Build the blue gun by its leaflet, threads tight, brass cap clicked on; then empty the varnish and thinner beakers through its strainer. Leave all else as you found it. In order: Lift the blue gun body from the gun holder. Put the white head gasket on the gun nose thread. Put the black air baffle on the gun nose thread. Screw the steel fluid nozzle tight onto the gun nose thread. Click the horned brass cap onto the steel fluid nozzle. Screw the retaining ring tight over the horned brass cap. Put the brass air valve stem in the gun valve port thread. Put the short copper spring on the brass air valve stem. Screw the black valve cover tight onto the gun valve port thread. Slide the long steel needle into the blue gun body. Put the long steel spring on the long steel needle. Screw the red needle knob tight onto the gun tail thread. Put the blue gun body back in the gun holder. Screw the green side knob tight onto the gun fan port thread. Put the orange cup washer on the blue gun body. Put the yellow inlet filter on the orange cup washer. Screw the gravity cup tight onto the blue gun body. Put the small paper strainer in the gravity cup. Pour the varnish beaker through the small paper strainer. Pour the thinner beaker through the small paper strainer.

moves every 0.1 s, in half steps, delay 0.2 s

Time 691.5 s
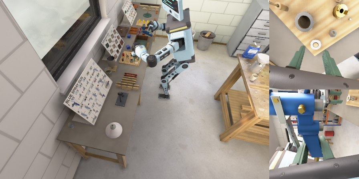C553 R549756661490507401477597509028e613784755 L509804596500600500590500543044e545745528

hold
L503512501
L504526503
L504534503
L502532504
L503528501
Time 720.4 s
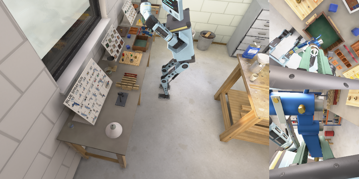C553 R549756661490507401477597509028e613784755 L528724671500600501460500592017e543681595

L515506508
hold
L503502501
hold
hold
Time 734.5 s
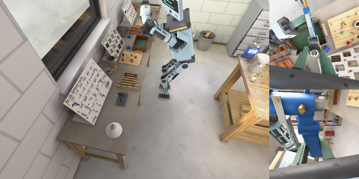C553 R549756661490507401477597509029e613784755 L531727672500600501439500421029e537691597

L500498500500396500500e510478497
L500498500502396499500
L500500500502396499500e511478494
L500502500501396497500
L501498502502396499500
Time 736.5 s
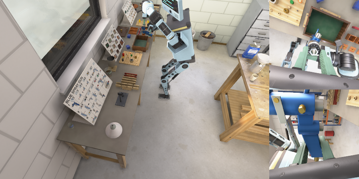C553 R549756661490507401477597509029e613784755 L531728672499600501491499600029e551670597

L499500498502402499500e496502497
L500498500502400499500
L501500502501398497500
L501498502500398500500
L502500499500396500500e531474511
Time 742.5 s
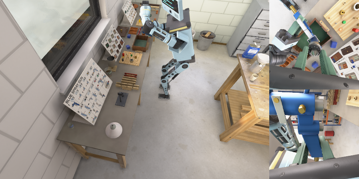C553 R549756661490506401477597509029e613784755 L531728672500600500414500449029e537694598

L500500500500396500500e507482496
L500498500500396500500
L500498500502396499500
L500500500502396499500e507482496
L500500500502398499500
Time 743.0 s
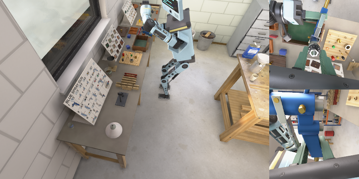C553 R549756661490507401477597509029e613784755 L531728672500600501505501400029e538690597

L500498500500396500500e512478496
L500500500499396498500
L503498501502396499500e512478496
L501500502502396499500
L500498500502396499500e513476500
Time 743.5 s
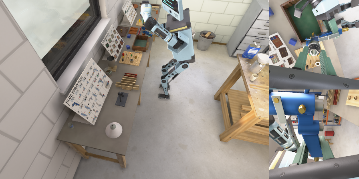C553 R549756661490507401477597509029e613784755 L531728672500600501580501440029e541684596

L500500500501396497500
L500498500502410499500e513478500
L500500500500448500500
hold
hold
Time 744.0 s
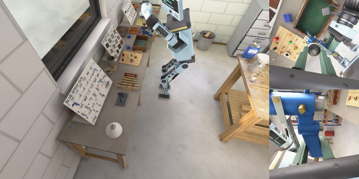C553 R549756661490507401477597509029e613784755 L531728672499600501598501518029e544679596

L500500500500502500471
hold
L502500499500500500500
hold
L500500500500502500500
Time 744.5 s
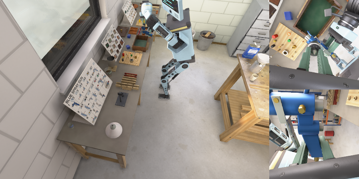C553 R549756661490507401477597509029e613784755 L531728672499600501598501518017e544679596

L500500500500532500500
L500500500500574500500e489516501
L500502500498600501500
L502500499498606501500e488522502
L502500499498606501500
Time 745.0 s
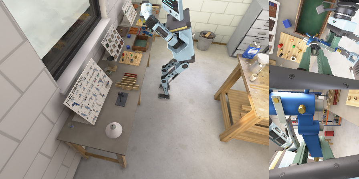C553 R549756661490507401477597509028e613784755 L531728672499600501596501472017e542682596

L502500499498606501500e489520501
L500502500500606500500
L500502500500606500500e490518503
L502502499498608501500
L502500499498608501500
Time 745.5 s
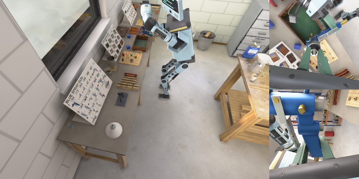C553 R549756661489507401477597509029e613784755 L531728672500600501528501404018e539688596

L502502499498608501500e493518504
L500502500500608500500
L500500500500608500500e495514503
L500500500500608500500
L500500500498576501500
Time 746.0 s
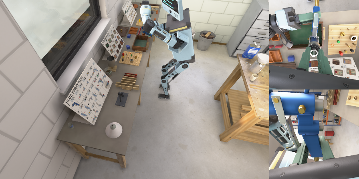C553 R549756661489506401477597509029e613784755 L531728672500600501434501425018e537693598

L500502500500532500500
hold
L500500500500502500500
hold
L500500500500502500519
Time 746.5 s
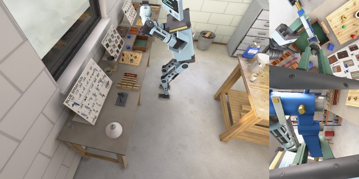C553 R549756661489506401477597509029e613784755 L531728672500600500413500451019e536694598

hold
hold
hold
hold
hold
hold
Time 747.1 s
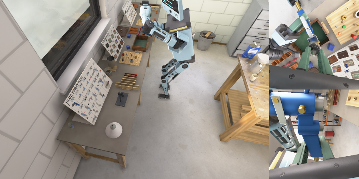C553 R549756661490507401477597509029e613784755 L531728672500600501412500452033e536694598

hold
hold
L502482499
L502460499500498500500e514470502
L496446488500494500500e520452492
L489444470500490500500e516454478
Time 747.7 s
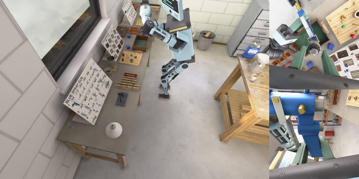C553 R549756661490507401477597509029e613784755 L531724672500600500413500451038e538692599

L480466452500488500500e501476459
L470498439500486500500
L466536434500486500500
L467566436500484500500
L470584443500482500500e475544430
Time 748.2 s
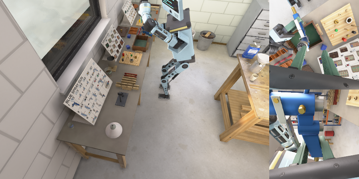C553 R549756661490507401477597509029e613784755 L525720659500600500419500442038e537688586

L474592446500482500500e479544434
L476596449500482500500e482548439
L475596452500482500500e486546447
L476598454499482498500
L477596456500482500500
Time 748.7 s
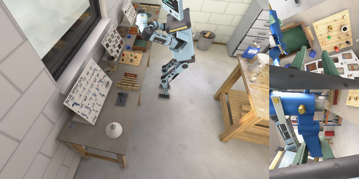C553 R549757661490507401477597509029e613784755 L518745645500600501430500429038e531701569

L480596456498482501500
L480600456498482501500
L478600457500482500500
L478600457500482500500
L481600460500482500500
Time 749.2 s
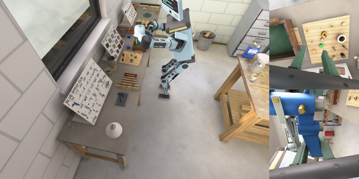C553 R549756661490507401477597509029e613784755 L512772633500600500443500418038e530716557

L482600462500482500500
L483592468500484500500
L488582477500486500500e504536491
L494562488500490500500
L497540495
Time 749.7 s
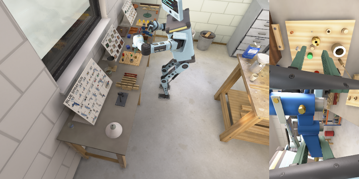C553 R549756661490507401477597509029e613784755 L508798624501600500456500410038e531729551

L502522499
L500506500
hold
L500500500
hold
L500508500
L501520502
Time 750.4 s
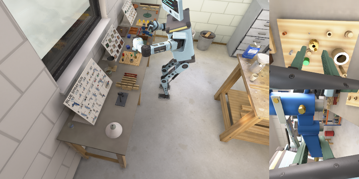C553 R549756661490507401477597509029e613784755 L507803623501600500458500409038e531732551

L501526502
L498526501
L497524499
L500524500
L500522500
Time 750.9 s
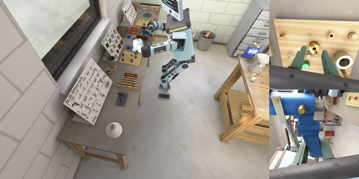C553 R549756661490507401477597509029e613784755 L507810623501600500458500409038e531735552

L500522500
L500516500
hold
hold
hold
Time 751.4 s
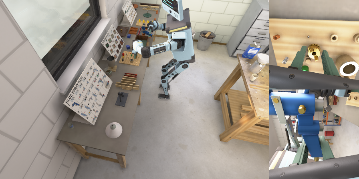C553 R549756661490507401477597509029e613784755 L507814623501600500458501409038e531738553

hold
L500500500500500500461
hold
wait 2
L502494499
L502478499
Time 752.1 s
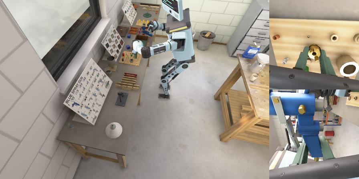C553 R549756661490507401477597509029e613784755 L507814623501600500458501409027e531738553

L502456504501502502500e498474496
L506434511500508500500e496460500
L511416517500512500500
L515406524500514500500
L517398529500516500500
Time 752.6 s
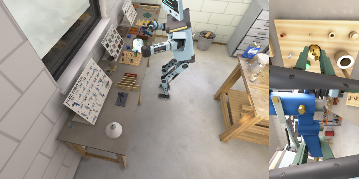C553 R549756661490507401477597509029e613784755 L509801625500600500453501411027e531730552

L519396533499518498500e495446521
L521396532499518498500e496442527
L521398532500516500500
L520398535500516500500
L520398535500516500500
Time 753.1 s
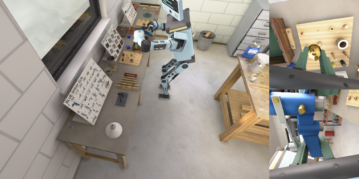C553 R549756661490506401477597509029e613784755 L513775633500600500441500419027e529716558

L520396535500518500500e504444534
L523398535500518500500e507444535
L523400535500516500500e508448541
L523400535500516500500e510450545
L524400537500516500500e514448549
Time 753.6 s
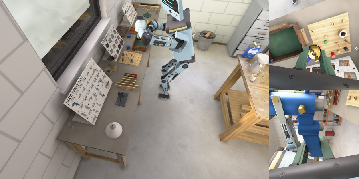C553 R549756661490507401477597509029e613784755 L518747642500600500429500429027e531702568

L524402542500518500500e520444551
L527406543500518500500e527438551
L529402548500516500500e537430553
L531420551500514500500e534446561
L533448555500514500500e527468560
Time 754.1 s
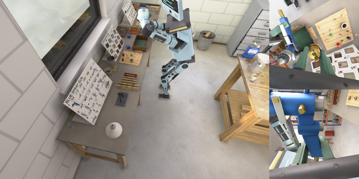C553 R549756661490507401477597509029e613784755 L525720653500600500419500442027e537686582

L531482556500512500500e518490552
L527520547500512500500e505506540
L518542534501510502500e496516518
L508542516503506501500
L502530504502502499500
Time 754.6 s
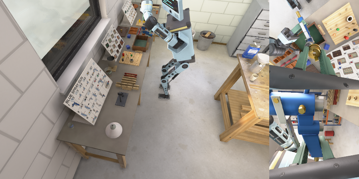C553 R549756661490506401477597509029e613784755 L533714667500600500412500452027e541683594

hold
hold
L500500500
hold
hold
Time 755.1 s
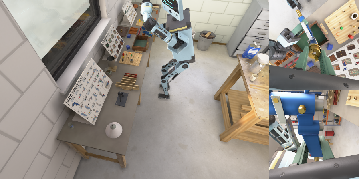C553 R549756661490507401477597509029e613784755 L533720668500600501411500454027e539685594

hold
L496502509500502500500
L491506518501502502500
L489510522501502502500
L490510521501502502500
L495516512501502502500
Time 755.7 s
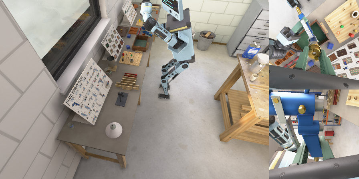C553 R549756661490507401477597509029e613784755 L531721672499600501411500455027e540686596

L497520504
L500516500
L500508500
L501502502
L503500501
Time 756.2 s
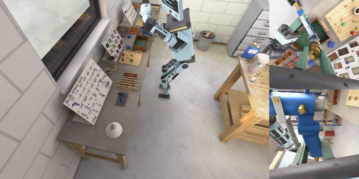C553 R549756661490507401477597509029e613784755 L531725673499600502410500455027e539689597

L502500499
L501500497
hold
L499502498
L497502499
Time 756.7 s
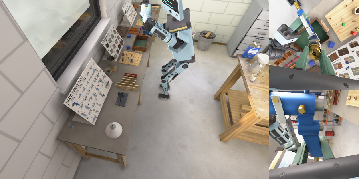C553 R549756661490507401477597509029e613784755 L531725673499600502410500455027e539689597

hold
L500500500
L501502502
hold
L502504499
L502506499
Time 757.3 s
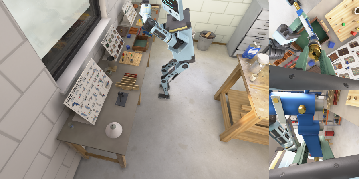C553 R549756661490507401477597509029e613784755 L531726673499600502410500455027e538689597

L500506500
hold
hold
hold
L500502500499500498500
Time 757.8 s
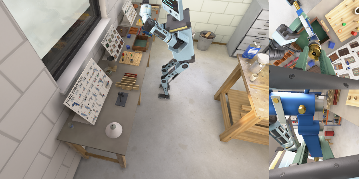C553 R549756661490507401477597509029e613784755 L531727673499600502410500455027e538690597

L500506500
L500508500
L502508499499500498500
L502508499e500500500
L502510499e500498500
L503512501499500498500
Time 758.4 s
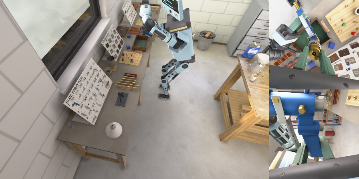C553 R549757661490507401478597509029e613784755 L531727673500600501411501455027e538690597

L503512501
L503514501498502496500
L503514501
L503514501
hold
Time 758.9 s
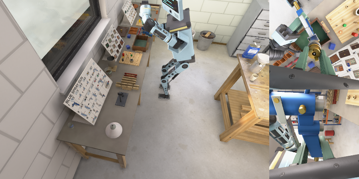C553 R549757660490507401478597509029e614784755 L530728673501600500410501455027e538690598

hold
L504506500500500500500
L504502500
L504498500501500502500
L503496501
L502494499501500502500
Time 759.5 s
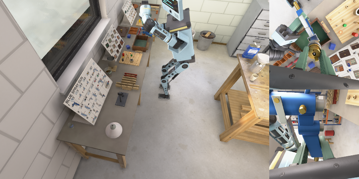C553 R549757660490507401478597509029e613784755 L531728673501600501410501456027e538690598

L502492499502500504500
hold
hold
hold
L500498500500500500529
